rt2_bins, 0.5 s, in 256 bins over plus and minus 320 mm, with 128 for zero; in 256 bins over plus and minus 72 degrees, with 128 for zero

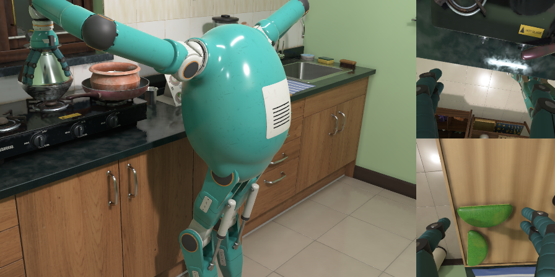R 199 -654 58, -1 1 -100, 99 -15 -1, 109, tips 0 -64 146, 12 62 146, -12 63 147. L 353 509 298, 0 0 -100, 0 -100 0, 126, tips 0 75 145, 12 -74 147, -12 -74 147. Base. Camera -912 1399 661, 54 -76 -36, -81 -59 3

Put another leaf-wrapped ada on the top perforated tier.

0 129 128 116 127 127 130 34 128 128 128 128 128 128 128 128 128 128 128 128 128 128 128 0 128 128 128 128 128 128 128 128 128 128 128 128
